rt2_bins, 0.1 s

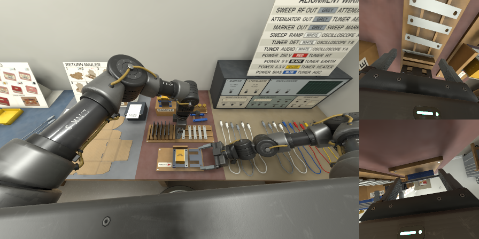R 320 -139 39, 7 82 -57, -100 8 0, 95. L 500 -30 58, 1 14 -99, -100 7 0, 110. Base. Head -4 54. Camera 123 -6 668, 58 -4 -81, -8 -100 0

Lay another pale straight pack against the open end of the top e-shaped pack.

0 128 131 127 129 128 128 60 128 128 124 128 128 128 0 128 128 128 128 128
